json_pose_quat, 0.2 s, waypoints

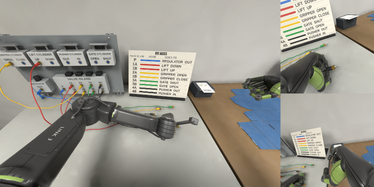R 412 -438 1086, 15 77 -62, 98 -18 1, 15, tips 17 25 106, 17 68 107, 6 43 74, -10 40 66, -21 39 59. L 402 -190 845, -1 -37 -93, -100 4 -1, 0, tips 18 -37 105, 22 -59 106, 7 -43 68, -10 -40 61, -21 -40 55. Base. Camera 106 -5 1345, 76 -1 -65, -2 -100 0
{"right": {"position": [0.412, -0.438, 1.086], "rotation": [0.274, -0.691, -0.578, -0.337], "gripper": 0.015, "thumb": [0.017, 0.025, 0.106], "index": [0.017, 0.068, 0.107], "middle": [0.006, 0.043, 0.074], "ring": [-0.010, 0.040, 0.066], "little": [-0.021, 0.039, 0.059]}, "left": {"position": [0.402, -0.190, 0.845], "rotation": [0.136, 0.680, -0.708, 0.134], "gripper": 0.000, "thumb": [0.018, -0.037, 0.105], "index": [0.022, -0.059, 0.106], "middle": [0.007, -0.043, 0.068], "ring": [-0.010, -0.040, 0.061], "little": [-0.021, -0.040, 0.055]}, "base": [0.000, 0.000, 0.000]}

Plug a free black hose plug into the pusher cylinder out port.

{"right": {"thumb": [0.017, 0.026, 0.106], "middle": [0.007, 0.043, 0.075]}, "left": {"position": [0.401, -0.190, 0.845], "rotation": [0.139, 0.680, -0.706, 0.137], "thumb": [0.019, -0.043, 0.101], "index": [0.020, -0.051, 0.102], "middle": [0.007, -0.043, 0.065], "ring": [-0.010, -0.041, 0.058], "little": [-0.021, -0.040, 0.053]}}
